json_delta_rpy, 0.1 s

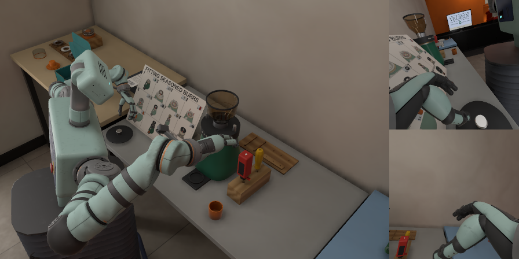R 396 -403 525, 43 45 -78, 90 -21 37, 75, tips 13 -5 105, 18 83 106, 3 84 106. L 274 344 106, -39 -36 -85, -60 80 -6, 48, tips 13 -9 105, 18 -69 105, 3 -69 106. Base. Camera 84 -1029 1193, 28 70 -66, 93 -36 1

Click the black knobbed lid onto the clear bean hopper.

{"left": {"position": {"x": -5.2, "y": 4.1, "z": -9.1}, "rotation": {"roll": 0.4, "pitch": 1.2, "yaw": 0.6}, "grip": 0.60}}
